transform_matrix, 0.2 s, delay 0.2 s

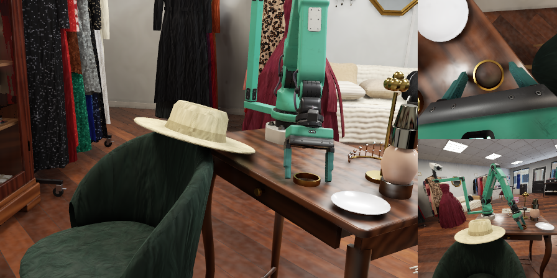R 277 301 19, 31 34 -89, 82 -57 7, 92. Camera 1108 924 382, -61 -75 -27, -78 62 4
matrix: 0.489 0.816 0.309 0.277 0.747 -0.575 0.335 0.301 0.451 0.067 -0.890 0.019; gripper: 0.092

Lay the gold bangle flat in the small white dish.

matrix: 0.489 0.816 0.309 0.277 0.747 -0.575 0.335 0.301 0.451 0.066 -0.890 0.019; gripper: 0.057
